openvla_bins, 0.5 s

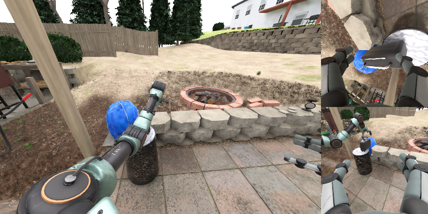R 426 132 333, -55 -19 81, 83 -27 49, 113, tips 0 -65 146, 12 64 147, -12 65 147. L -30 8 838, -9 54 84, -34 78 -53, 98, tips 0 59 145, 12 -56 147, -12 -56 147. Head 40 28. Camera 1107, 0 -88 -47

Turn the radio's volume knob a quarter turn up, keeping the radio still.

128 128 128 128 128 128 229 128 128 128 128 128 128 128 128 128 81 101 121 131 173 164 133 128 119 128 128 142 128 128 142 128 128 128
